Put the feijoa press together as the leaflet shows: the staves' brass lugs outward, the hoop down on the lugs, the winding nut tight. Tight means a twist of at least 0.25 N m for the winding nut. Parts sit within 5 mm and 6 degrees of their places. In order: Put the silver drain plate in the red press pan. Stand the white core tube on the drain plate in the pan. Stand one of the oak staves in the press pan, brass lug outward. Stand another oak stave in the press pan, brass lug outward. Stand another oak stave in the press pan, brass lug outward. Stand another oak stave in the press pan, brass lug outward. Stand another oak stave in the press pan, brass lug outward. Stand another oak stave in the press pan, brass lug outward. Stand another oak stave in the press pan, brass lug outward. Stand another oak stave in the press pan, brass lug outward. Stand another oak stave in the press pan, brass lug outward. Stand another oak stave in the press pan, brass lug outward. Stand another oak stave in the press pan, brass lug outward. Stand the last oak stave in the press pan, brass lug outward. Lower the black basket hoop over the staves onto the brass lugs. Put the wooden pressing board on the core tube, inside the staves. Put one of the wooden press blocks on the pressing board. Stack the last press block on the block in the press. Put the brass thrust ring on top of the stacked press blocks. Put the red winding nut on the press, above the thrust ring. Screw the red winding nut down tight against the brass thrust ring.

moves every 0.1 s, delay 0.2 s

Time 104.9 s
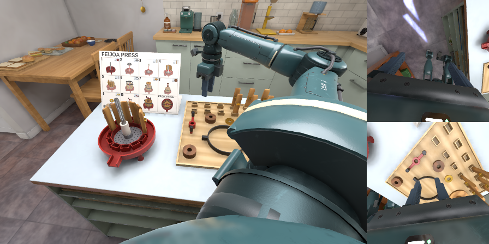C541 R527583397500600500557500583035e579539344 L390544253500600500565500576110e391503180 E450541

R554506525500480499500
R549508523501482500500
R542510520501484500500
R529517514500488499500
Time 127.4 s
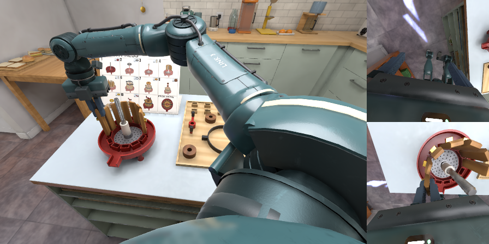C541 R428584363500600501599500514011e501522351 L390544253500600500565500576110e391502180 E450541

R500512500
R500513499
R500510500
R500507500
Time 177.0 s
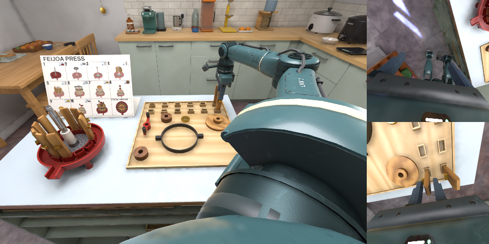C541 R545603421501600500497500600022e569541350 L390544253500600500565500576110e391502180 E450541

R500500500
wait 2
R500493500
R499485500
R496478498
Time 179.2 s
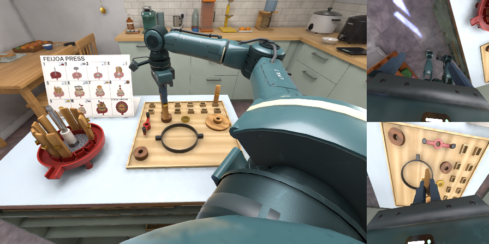C541 R478583382501600500461500592011e548536358 L390544253500600500565500576110e391502180 E450541

R448494470500492500500
R449494470500492500500
R449493470500492501500e453491493
R448493470500491501500
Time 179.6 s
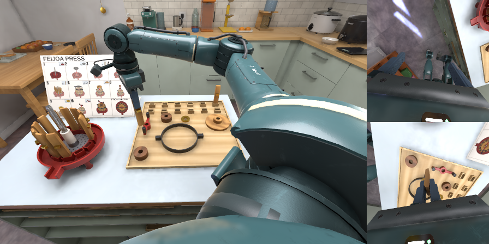C541 R455580369501600500449500586011e528534359 L390544253500600500565500576110e391502180 E450541

R448493471500491500500
R449494471500492500500
R449494471500492501500
R454497473500492501500
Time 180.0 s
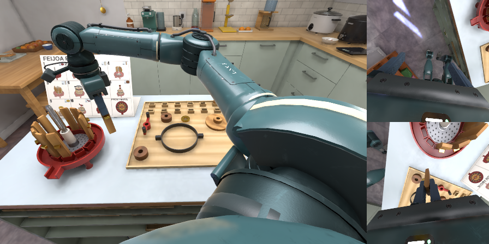C541 R432577356501600500438501578011e506531354 L390544253500600500565500576110e391502180 E450541

R462502477500493501500
R473509485500496501500
R484515491500498500500e486505489
R493516496500499500500e495504496
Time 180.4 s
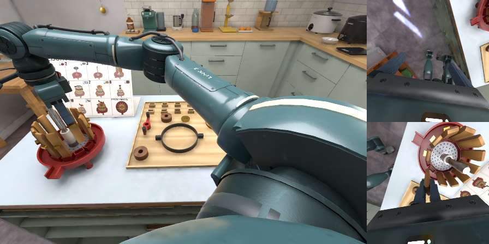C541 R412576344501600500429500571011e486530344 L390544253500600500565500576110e391502180 E450541

R498513499
R500507500
hold
hold
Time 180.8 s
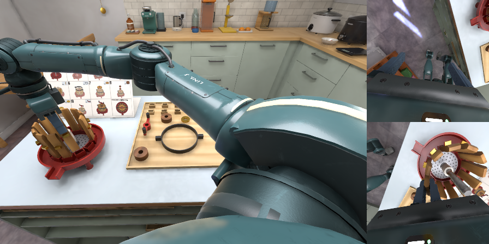C541 R407583342501600500428500569011e482533341 L390545253500600500565500576110e391503180 E450541

R502502502
R503504503501500500500
R502507502
R501509500
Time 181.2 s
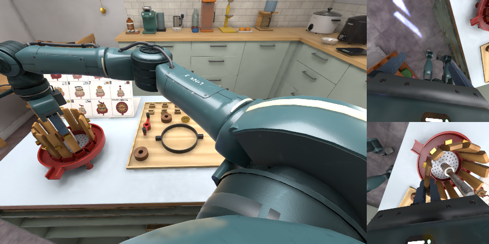C541 R408584342501600500428500569011e482534341 L390545253500600500565500576110e391503180 E450541

R500511500
R500512500
R500511500
R500508500
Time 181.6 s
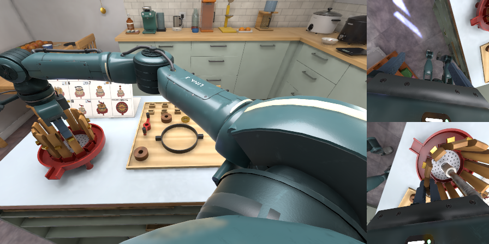C541 R408589342500600501428500569011e483536342 L390545253500600500565500576110e391503180 E450541

R500504500
hold
hold
R500500500500500500511
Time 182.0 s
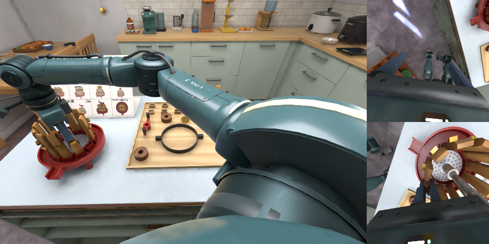C541 R408592342500600501428500569011e483538342 L390545253500600500565500576110e391503180 E450541

hold
hold
hold
hold
hold
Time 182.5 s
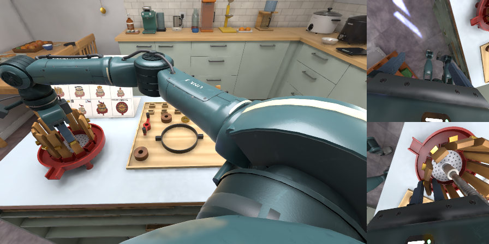C541 R408592342500600501428500569022e483538342 L390545253500600500565500576110e391503180 E450541

R500493500500500500529
R500485500
R501477501
R504473502500501500500
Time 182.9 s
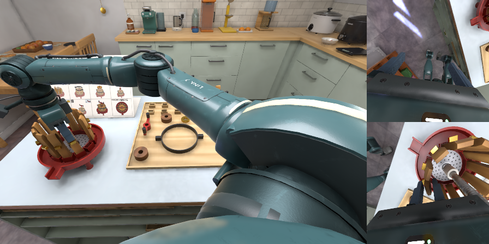C541 R408590342501600501428500569027e483537342 L390545253500600500565500576110e391503180 E450541

R511476508500502500500
R521484515500504500500e522490514
R534493524501506501500e536494523
R544499529501507501500e544498526
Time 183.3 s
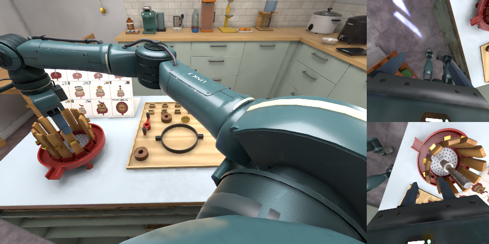C541 R410580344500600501429500570051e485533343 L390545253500600500565500576110e391503180 E450541

R548502532500508501500
R548503533500508500500
R549504533501508500500
R549504533501508500500
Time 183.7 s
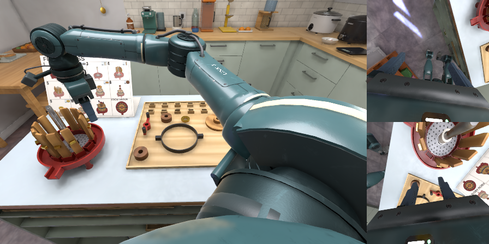C541 R428578356499600502437497577051e504531353 L390544253500600500565500576110e391503180 E450541

R549503533501508500500
R548503533501508500500e545501504
R548504533501508500500e544502501
R549504534500508500500e540504499
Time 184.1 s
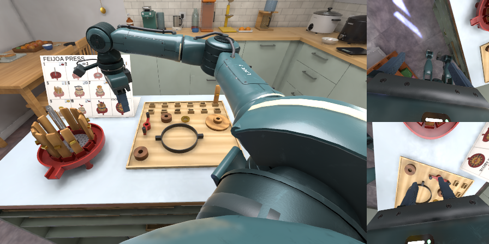C541 R450579370498600504447496585051e525534359 L390544253500600500565500576110e391502180 E450541

R549504534500508500500e540503496
R549504533501508500500
R549503533502508500500
R549503533501509500500
